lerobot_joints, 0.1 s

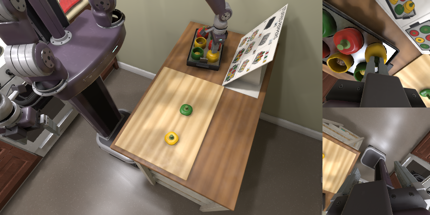R joints 61 -19 32 134 0 33 -13, 158 -360 316, 1 -1 -100, -74 -67 0, 94. L joints 32 70 7 64 0 40 -1, 493 459 98, 0 0 -100, 52 -85 0, 12. Torso joints 887. Base. Camera 628 -365 846, -27 42 -86, 89 45 -6
{"right_j1.pos": 60.8, "right_j2.pos": -18.9, "right_j3.pos": 32.0, "right_j4.pos": 133.7, "right_j5.pos": 0.2, "right_j6.pos": 32.7, "right_j7.pos": -13.1, "right_grip.pos": 100, "left_j1.pos": 32.0, "left_j2.pos": 69.6, "left_j3.pos": 6.9, "left_j4.pos": 64.0, "left_j5.pos": 0.2, "left_j6.pos": 39.7, "left_j7.pos": -0.9, "left_grip.pos": 13, "t1.pos": 886.9, "forward.pos": 0.0, "left.pos": 0.0, "turn_left.pos": 0.0}

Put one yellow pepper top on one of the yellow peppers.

{"right_j1.pos": 60.8, "right_j2.pos": -18.9, "right_j3.pos": 32.0, "right_j4.pos": 133.7, "right_j5.pos": 0.2, "right_j6.pos": 32.7, "right_j7.pos": -13.1, "right_grip.pos": 100, "left_j1.pos": 32.0, "left_j2.pos": 69.6, "left_j3.pos": 6.9, "left_j4.pos": 64.0, "left_j5.pos": 0.2, "left_j6.pos": 39.7, "left_j7.pos": -0.9, "left_grip.pos": 28, "t1.pos": 886.8, "forward.pos": 0.1, "left.pos": 0.0, "turn_left.pos": 0.0}
